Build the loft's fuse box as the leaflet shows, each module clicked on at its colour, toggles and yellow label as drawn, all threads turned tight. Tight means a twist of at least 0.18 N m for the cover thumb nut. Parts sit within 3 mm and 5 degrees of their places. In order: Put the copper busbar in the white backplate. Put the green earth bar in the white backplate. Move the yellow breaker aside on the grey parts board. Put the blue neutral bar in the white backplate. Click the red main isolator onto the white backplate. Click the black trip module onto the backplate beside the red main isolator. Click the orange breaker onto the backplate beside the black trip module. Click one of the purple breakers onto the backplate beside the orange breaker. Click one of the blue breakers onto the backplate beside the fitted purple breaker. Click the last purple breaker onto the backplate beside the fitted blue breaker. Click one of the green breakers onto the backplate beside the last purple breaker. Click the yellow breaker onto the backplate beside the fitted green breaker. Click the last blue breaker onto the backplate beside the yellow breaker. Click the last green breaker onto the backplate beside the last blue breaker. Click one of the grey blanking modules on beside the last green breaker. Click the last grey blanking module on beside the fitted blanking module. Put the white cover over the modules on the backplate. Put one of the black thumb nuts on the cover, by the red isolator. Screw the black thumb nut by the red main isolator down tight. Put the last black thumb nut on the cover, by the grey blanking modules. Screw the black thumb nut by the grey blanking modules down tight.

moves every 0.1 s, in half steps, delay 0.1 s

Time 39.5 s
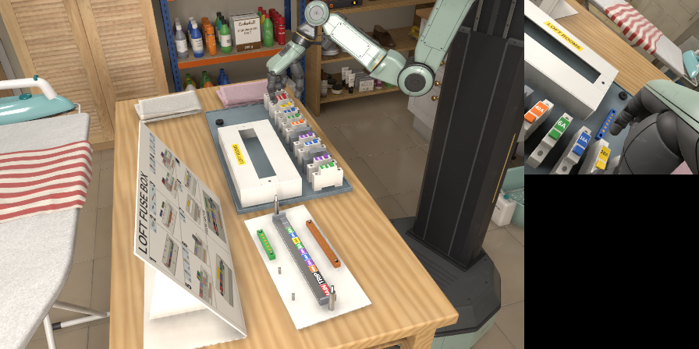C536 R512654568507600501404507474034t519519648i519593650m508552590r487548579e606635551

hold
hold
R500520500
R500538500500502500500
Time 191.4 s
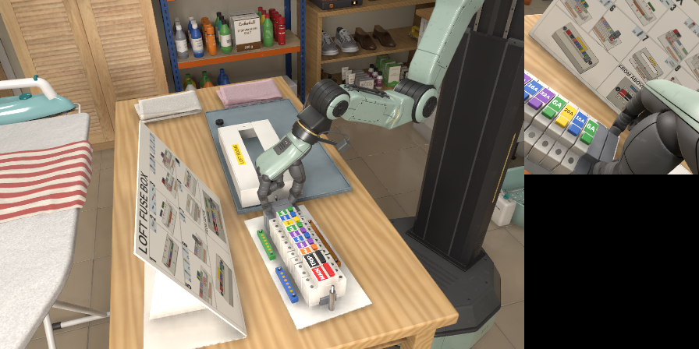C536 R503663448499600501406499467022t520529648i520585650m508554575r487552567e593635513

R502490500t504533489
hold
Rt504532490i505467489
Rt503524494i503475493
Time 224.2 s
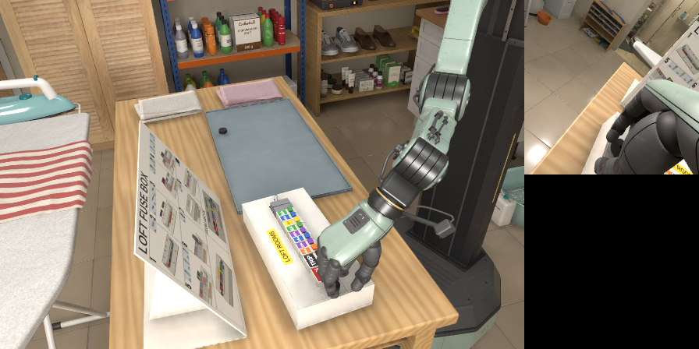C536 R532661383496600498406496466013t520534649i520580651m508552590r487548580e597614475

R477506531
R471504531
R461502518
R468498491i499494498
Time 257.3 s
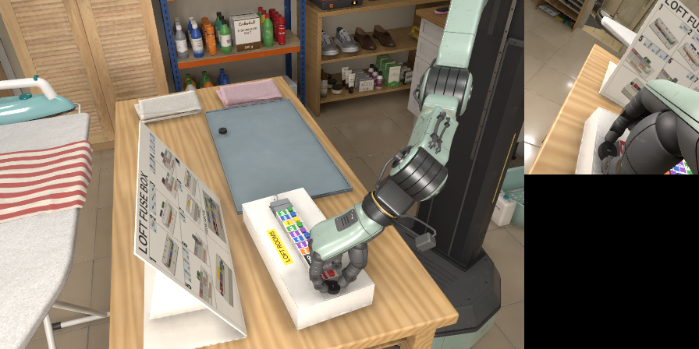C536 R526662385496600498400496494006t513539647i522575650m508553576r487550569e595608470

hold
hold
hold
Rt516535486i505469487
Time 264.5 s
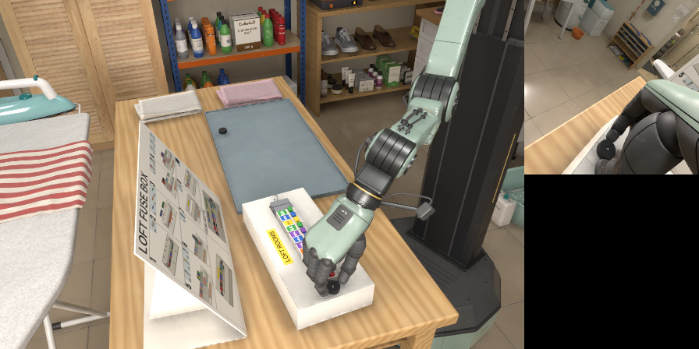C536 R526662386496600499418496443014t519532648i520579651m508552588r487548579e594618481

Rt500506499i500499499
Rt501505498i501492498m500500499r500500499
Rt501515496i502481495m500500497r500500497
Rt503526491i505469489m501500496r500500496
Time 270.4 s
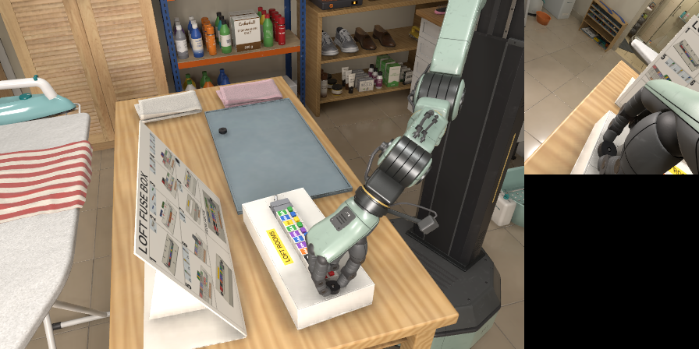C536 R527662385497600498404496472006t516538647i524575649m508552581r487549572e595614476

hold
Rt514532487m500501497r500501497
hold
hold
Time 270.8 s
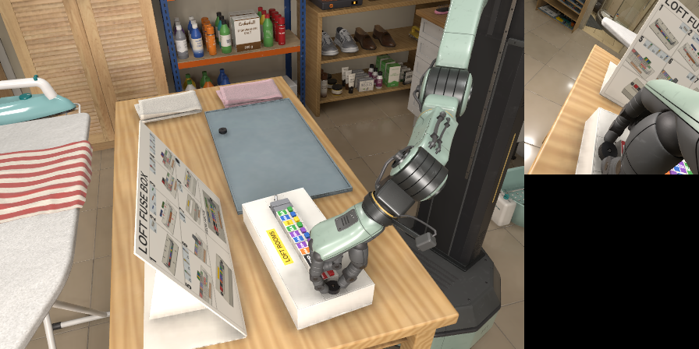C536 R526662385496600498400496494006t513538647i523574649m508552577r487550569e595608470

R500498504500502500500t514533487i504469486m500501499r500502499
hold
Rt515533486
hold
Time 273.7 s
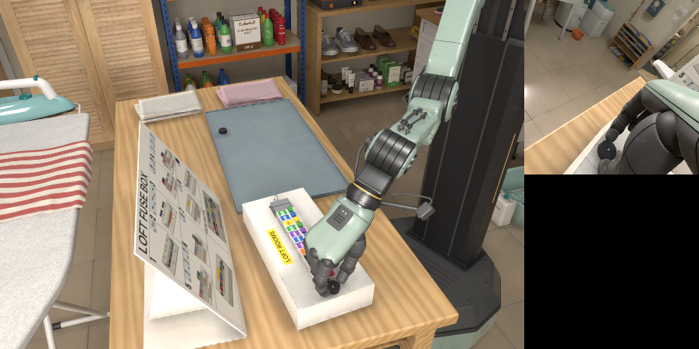C536 R527662385496600498418496443014t516534647i522579649m508554575r486552567e594618481

Rt504502502i498499500
Rt503502501i499496500
Rt501505500m500501504
Rt500502500i500499500
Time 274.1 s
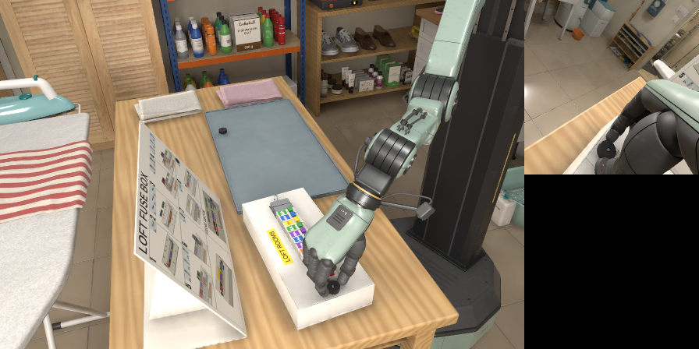C536 R526662385496600498418496443012t519534649i521578650m508552588r487548579e594618481

Rt501513497i501488497m500500499r500500498
Rt502524492i503477492m500500496r500500496
Rt503530489i505470488
R500500500500504500500t504530488i506470487m500500496r500500496
R500500500498528500500t505533486i506467485m500500496r500500497
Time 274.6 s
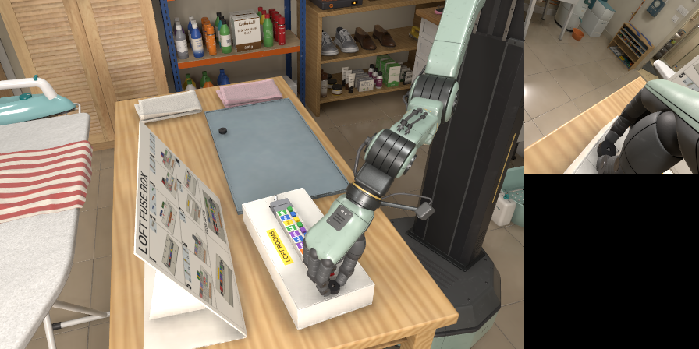C536 R527662385496600498418496443007t518538648i521576650m508552586r487548577e594618481

R500500500498552498500t505531488i502470487m500500496r500500497
R498498500498566500500t507532486i495471486m500500496r500501497
R492498506500570500500t508531487m500500496r500501497
R488498509500550500500t507531487r500501497
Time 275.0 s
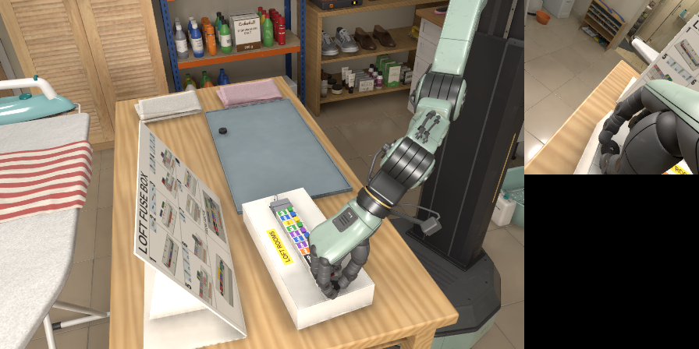C536 R528662384497600497404496473000t516542647i531569648m508552582r487548573e596614475

R489498519t502525489i502476488m500500497r500501497
R491500522502506502500i504479490m500501497r500501497
Rt498490504i498513504m500500501r500500501
R493502518504502500500t497491504i497510504m500500512r500498511
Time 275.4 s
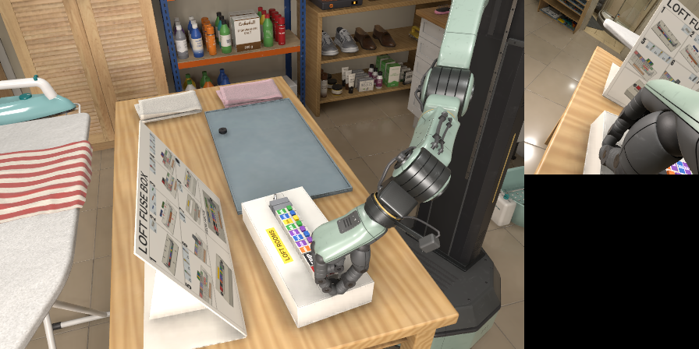C536 R527661383496600497400496494000t522550645i524562646m508553578r486550569e595608470

Rt498500501i499503502m500499511r500498510
R495506516t499503500i499503502m500500506r500500506
R497508514502494500500t499503499i498505501m500500501
R497508514504482500500t499500500i498507502m500500501r500501500
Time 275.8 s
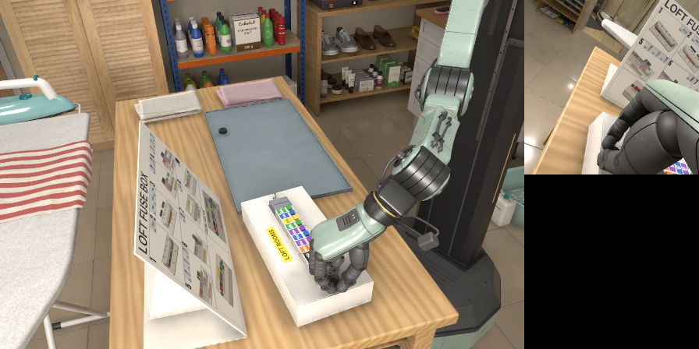C536 R527661384496600497400496494000t521544648i524563647m508552588r487548578e595608470

R497508514504484500500t499494500i498511502m500500502r500500502
Rt499489501i497515503
Rt498487501i496518503
Rt498489500i496516502
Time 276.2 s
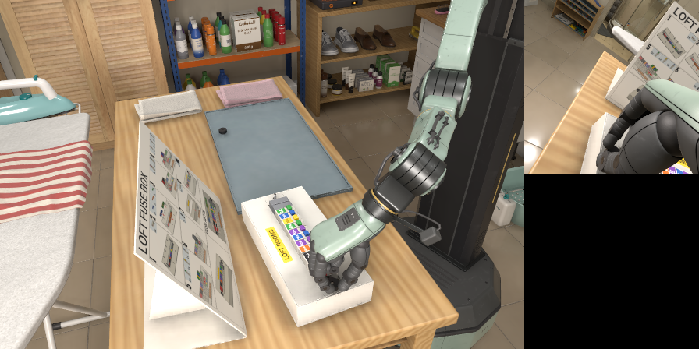C536 R527661384496600498401496485003t521539648i522570648m508552589r487549579e595610472

Rt499495500i499506500
Rt500501500i500498500
R502492498500494500500t501500500i500498500
R502482500500486500500
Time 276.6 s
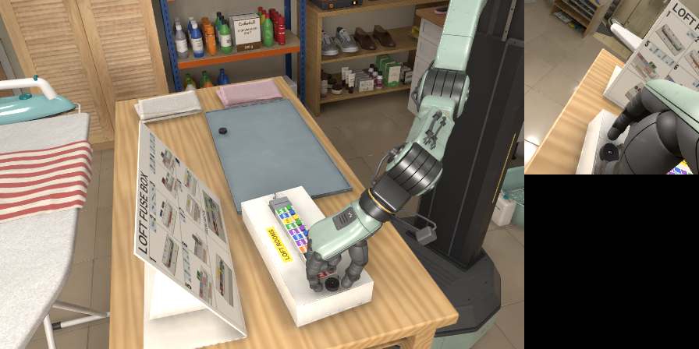C536 R526662386496600498401496485019t518530649i520583650m508552589r487549580e595611473

R498474502500484500500i500501500
R498472502500482500500t500501500i500500499
R498476500502482500500t500499500i500502499
R500486500502484500500
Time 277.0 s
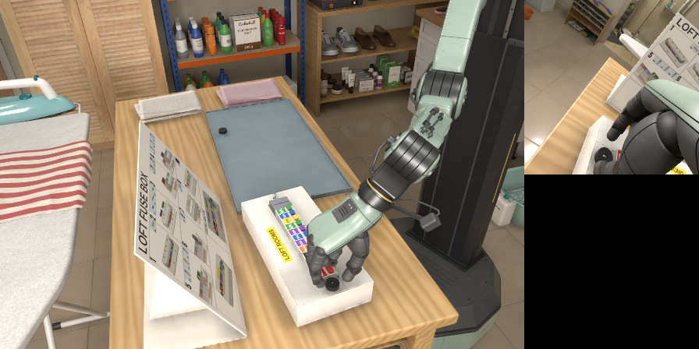C536 R527657385496600498403496475018t520530649i520582650m508552589r487549580e595613475

R500492500500488500500t500498500
R500498500
hold
hold
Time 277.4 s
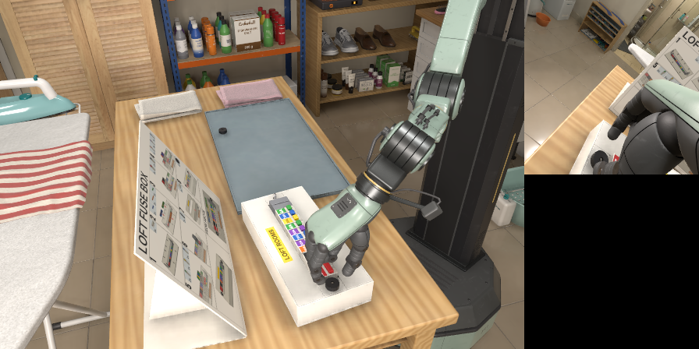C536 R526655385496600498406496465020t520529649i520584650m508552589r487549580e595614476

R491496524500506500500
R480492553500510500500
R470494579500514500500
R460498596500518500500
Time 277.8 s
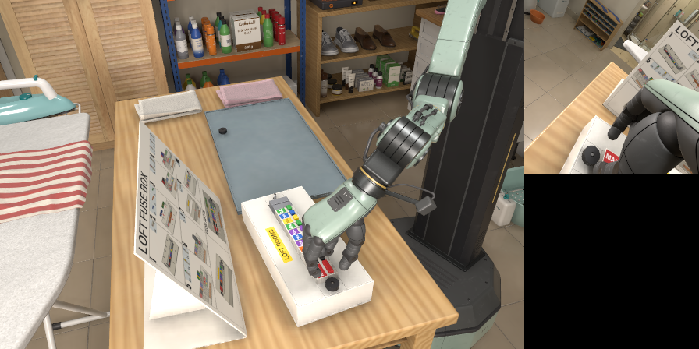C536 R525654391496600498405496469021t520529649i520584650m508552589r487549580e594617479

R458500600500520500500
R460500600502520500500
R460502600502520500500
R458502600502520500500
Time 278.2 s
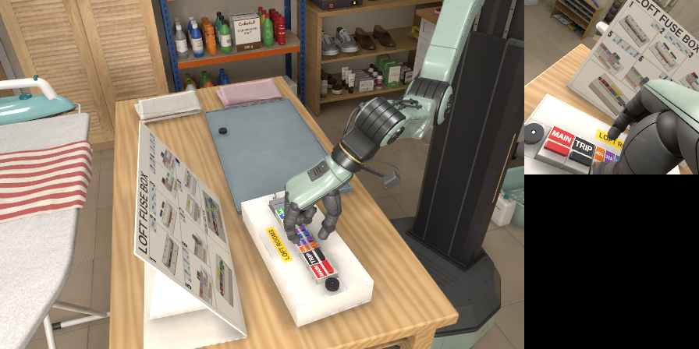C536 R516653412496600498402496482021t520529649i520584650m508552589r487549580e594625490

R458500600502520498500
R461500602502520498500
R460500600502520500500
R460500600502520500500
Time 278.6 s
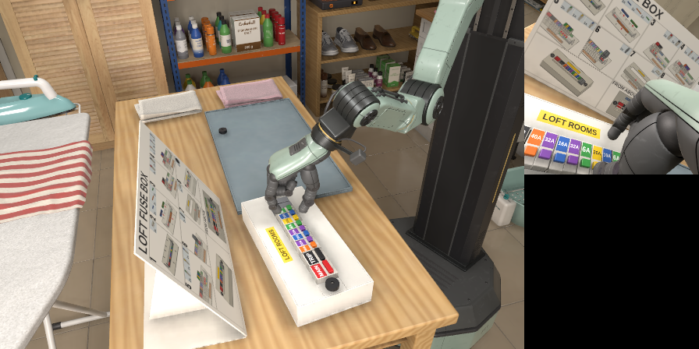C536 R508654435496600499400496497021t520529649i520584650m508552589r487549580e592630500

R460500600502520500500
R460500600502520500500
R460502600502520500500
R458500600500520502500
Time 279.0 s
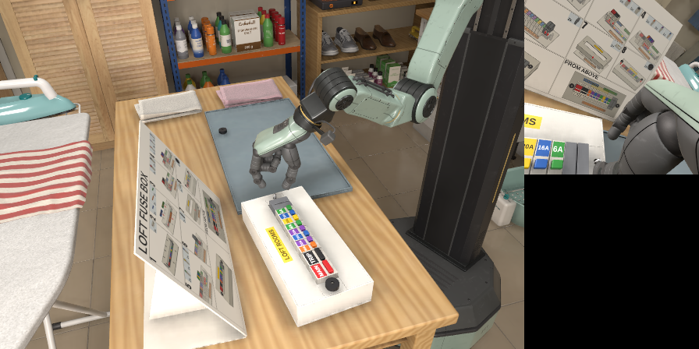C536 R499654457497600500401497512021t520529649i520584650m508552589r487549580e591633509

R460500600500518502500
R460500600502518500500
R460500600502520500500
R460500600502520500500
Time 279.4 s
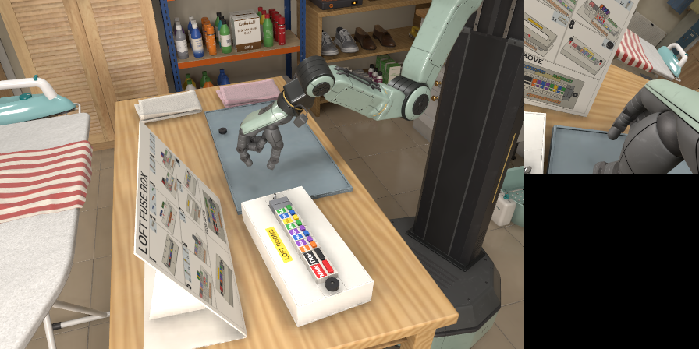C536 R492654476496600500403496525021t520529649i520584650m508552589r487549580e589634517

R460500600502520500500
R460500598502520500500
R460500598500520500500
R460500600500520502500
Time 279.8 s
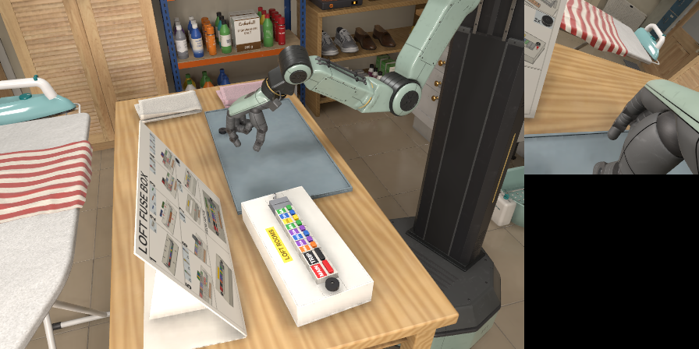C536 R482654501497600501409497541021t520529649i520584650m508552589r487549580e585634523

R460500600502520502500
R460500600502520500500
R460500600502520500500
R460502600502518502500
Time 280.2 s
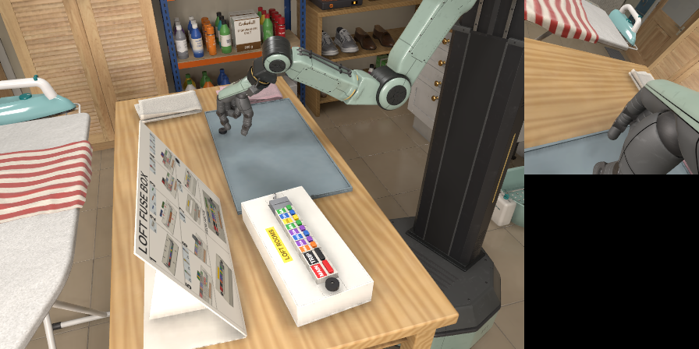C536 R473654524497600501416497554021t520529649i520584650m508552589r487549580e579632530

R462508600502518502500
R462514596500520502500
R466532588500518500500
R469548577502514500500
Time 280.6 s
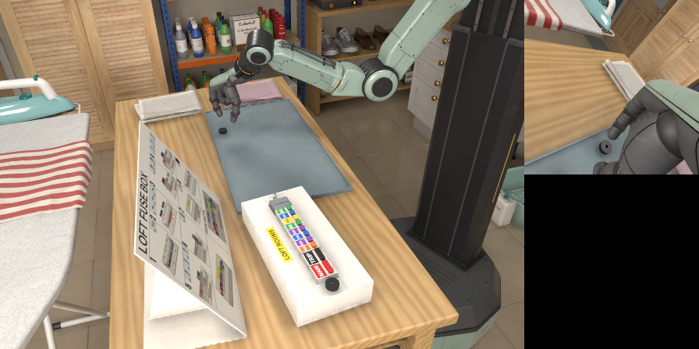C536 R465656546497600502425497566021t520529649i520584650m508552589r487549580e573629536

R480554549502510502500
R491548520
R498528504
R500508500
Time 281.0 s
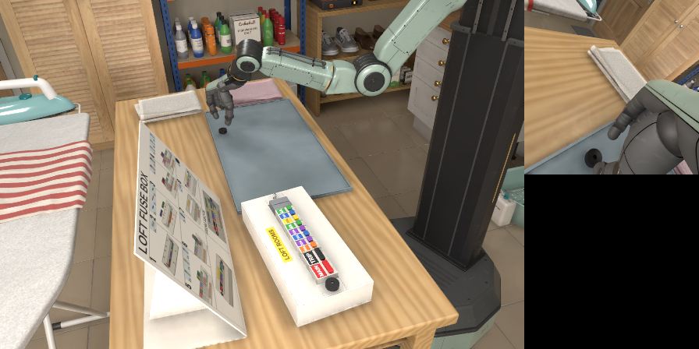C536 R460666558498600502430497572021t520529649i520584650m508552589r487549580e570628540

hold
hold
R500518498
R498534496
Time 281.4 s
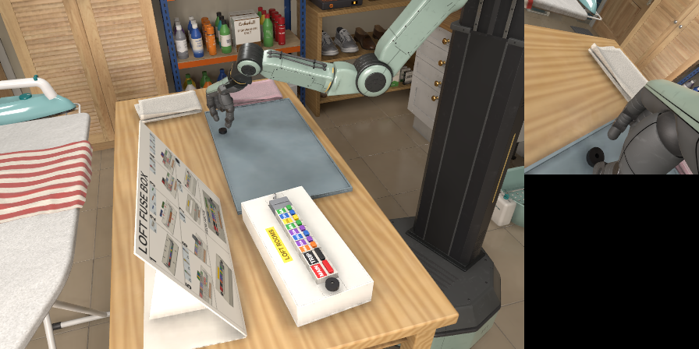C536 R460667558497600503430496571021t520529649i520584650m508552589r487549580e571628540

R500534498
R500526500
R500516500
hold
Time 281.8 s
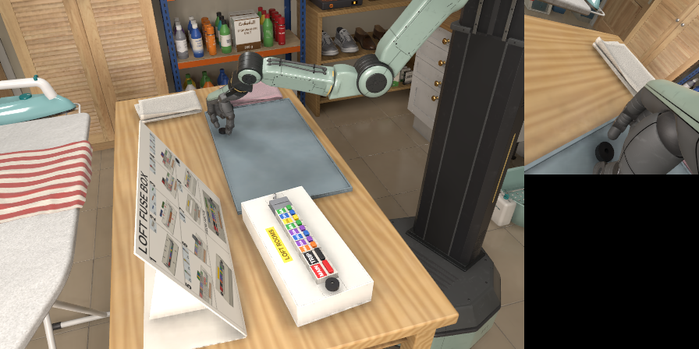C536 R460674558497600503430496571021t520529649i520584650m508552589r487549580e571628540

hold
Rt500504500i500498500
Rt500505500i500497500
Rt500505500
Rt500504500i500497500
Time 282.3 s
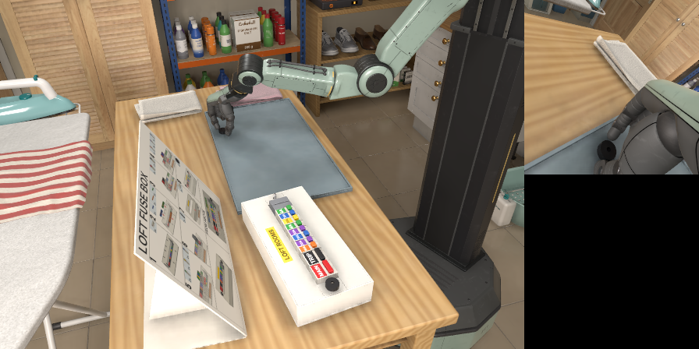C536 R460675557497600503430496571016t520532649i520582650m508552589r487549580e571628540

Rt500504500i500497500
Rt500504500
Rt500504500i500497500
Rt500504500i500497500
Rt499500500i500501500
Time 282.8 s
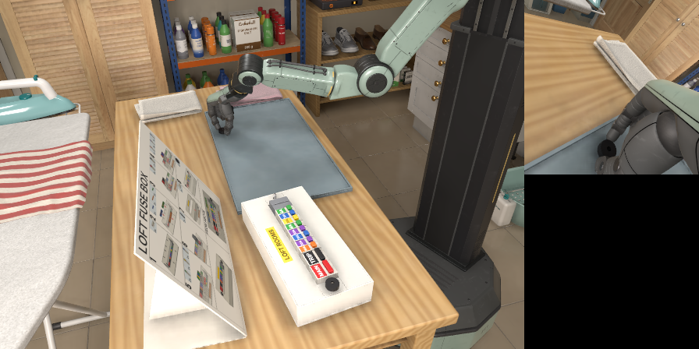C536 R460675557497600503430496571010t520536649i520579650m508552589r487549580e571628540

Rt500504498i500497499r500500499
Rt500509497i501492498m500500497r500500496
Rt501512496i501488497m500500496
Rt501511497r500500496
Rt501508498i501491498m500500496r500500497
